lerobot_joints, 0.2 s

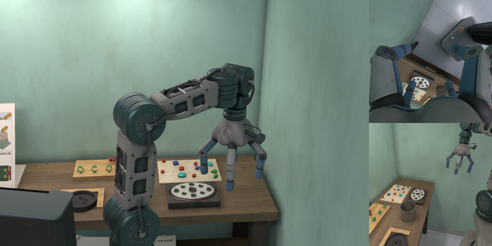R joints 81 -26 -2 92 -30 90 -115, 294 -390 251, 0 0 -100, 0 100 0, 124, tips 0 -71 157, 72 0 158, 0 72 158, -72 0 158. Torso joints 502. Base. Camera -937 -434 951, 90 13 -42, 14 -99 1
{"j1.pos": 80.8, "j2.pos": -26.3, "j3.pos": -1.7, "j4.pos": 91.6, "j5.pos": -29.7, "j6.pos": 90.0, "j7.pos": -114.8, "grip.pos": 77, "thumb_x.pos": 0.0, "thumb_y.pos": -70.5, "thumb_z.pos": 157.4, "index_x.pos": 72.2, "index_y.pos": 0.0, "index_z.pos": 157.6, "middle_x.pos": 0.0, "middle_y.pos": 72.2, "middle_z.pos": 157.6, "ring_x.pos": -72.2, "ring_y.pos": 0.0, "ring_z.pos": 157.6, "t1.pos": 501.7, "forward.pos": 0.0, "left.pos": 0.0, "turn_left.pos": 0.0}

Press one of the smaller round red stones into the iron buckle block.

{"j1.pos": 80.7, "j2.pos": -26.3, "j3.pos": -1.6, "j4.pos": 91.6, "j5.pos": -29.7, "j6.pos": 90.0, "j7.pos": -114.8, "grip.pos": 64, "thumb_x.pos": 0.0, "thumb_y.pos": -58.5, "thumb_z.pos": 157.5, "index_x.pos": 60.2, "index_y.pos": 0.0, "index_z.pos": 157.6, "middle_x.pos": 0.0, "middle_y.pos": 60.2, "middle_z.pos": 157.6, "ring_x.pos": -60.2, "ring_y.pos": 0.0, "ring_z.pos": 157.6, "t1.pos": 501.7, "forward.pos": 0.0, "left.pos": 0.0, "turn_left.pos": 0.0}
